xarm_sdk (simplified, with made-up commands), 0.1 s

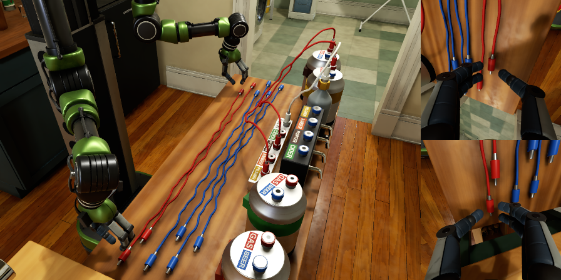R 370 -475 59, 29 2 -96, 96 1 29, 25, tips 0 -22 145, 12 20 146, -12 21 146. L 365 382 64, 35 0 -94, -94 0 -35, 26, tips 0 22 146, 12 -21 147, -12 -21 147. Base. Camera 760 -804 747, -31 71 -63, 92 40 0
right.set_servo_cartesian([369.5, -474.7, 59.5, 163.2, -0.8, 90.9])
right.set_gripper_position(171)
right.move_thumb(0.0, -21.8, 145.2)
right.move_index(11.5, 20.5, 146.0)
right.move_middle(-11.5, 20.7, 146.4)
left.set_servo_cartesian([365.0, 382.1, 64.4, -159.4, -0.3, -89.8])
left.set_gripper_position(177)
left.move_thumb(0.0, 22.1, 145.6)
left.move_index(11.5, -21.2, 146.9)
left.move_middle(-11.5, -21.2, 146.7)
base.move(0.0, 0.0, 0.0)

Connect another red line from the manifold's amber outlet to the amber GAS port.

right.set_servo_cartesian([369.9, -477.6, 58.2, 163.8, -0.3, 91.4])
right.set_gripper_position(170)
right.move_thumb(0.0, -22.0, 144.5)
right.move_index(11.5, 20.6, 146.0)
right.move_middle(-11.5, 20.8, 146.3)
left.set_servo_cartesian([363.7, 382.9, 61.4, -160.2, 0.1, -90.1])
left.set_gripper_position(178)
left.move_thumb(0.0, 22.4, 146.0)
left.move_index(11.5, -21.1, 146.9)
left.move_middle(-11.5, -21.3, 147.1)
base.move(0.1, 0.0, 0.0)
